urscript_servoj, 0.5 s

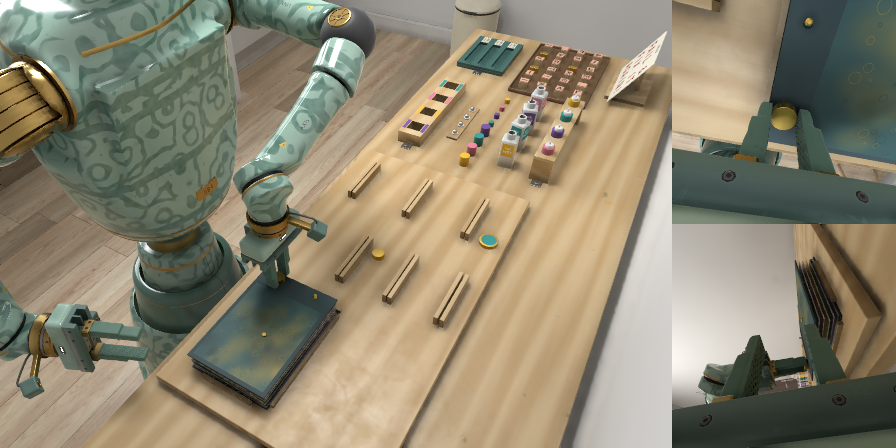R joints -47 12 28 122 145 -51 -8, 278 -323 96, 90 43 -6, -3 -8 -100, 40. L joints 101 -7 -116 91 114 -75 117, 373 -81 72, 0 0 -100, 0 -100 0, 24. Torso joints 326. Base. Camera 820 -576 813, -39 61 -69, 86 52 -3
servoj([-0.8201, 0.2008, 0.4909, 2.1297, 2.5264, -0.8897, -0.1428]) # right
rq_move(162) # right
servoj([1.7542, -0.1174, -2.0282, 1.5935, 1.9863, -1.3059, 2.0482]) # left
rq_move(199) # left
set_torso([0.326])
set_base([0.000, 0.000, 0.0000])

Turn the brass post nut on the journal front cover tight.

servoj([-0.8203, 0.2003, 0.4902, 2.1306, 2.5252, -0.8888, -0.1432]) # right
servoj([1.6309, -0.0626, -1.9011, 1.5948, 1.9213, -1.4788, 0.9696]) # left
rq_move(213) # left
set_base([0.000, 0.000, 0.0005])
